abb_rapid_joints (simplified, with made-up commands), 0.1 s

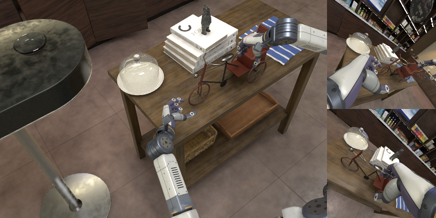R joints 92 26 -64 90 55 -96 54, 641 -91 261, 7 0 -100, 100 0 7, 60, tips 15 9 124, 21 84 125, 4 84 125, -12 85 122, -28 87 109. L joints 45 50 -31 86 115 -46 29, 644 211 192, -2 -97 -23, -100 2 0, 42, tips 15 -8 124, 15 -85 125, 6 -44 74, -10 -40 66, -21 -39 59. Torso joints 644. Base. Camera 68 659 1064, 55 -33 -77, -58 -81 -7
T_ROB_R: MoveAbsJ [91.8,25.5,-63.8,89.7,54.9,-95.6,54.3], v10, fine, tool0;
T_ROB_R: g_MoveTo 60.4;
T_ROB_R: Set_thumb [15.2,8.7,124.4];
T_ROB_R: Set_index [21.0,84.2,125.1];
T_ROB_R: Set_middle [4.1,84.0,125.1];
T_ROB_R: Set_ring [-12.4,85.3,122.0];
T_ROB_R: Set_little [-27.6,86.8,109.4];
T_ROB_L: MoveAbsJ [45.3,50.0,-31.2,86.0,114.9,-45.7,29.4], v10, fine, tool0;
T_ROB_L: g_MoveTo 41.7;
T_ROB_L: Set_thumb [15.2,-7.9,124.3];
T_ROB_L: Set_index [15.2,-85.1,125.2];
T_ROB_L: Set_middle [5.9,-44.0,73.8];
T_ROB_L: Set_ring [-9.7,-39.9,65.8];
T_ROB_L: Set_little [-21.5,-38.7,59.4];
Set_torso [644.3];
Set_base [0.0,0.0,0.0];

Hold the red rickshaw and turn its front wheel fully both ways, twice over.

Stop;
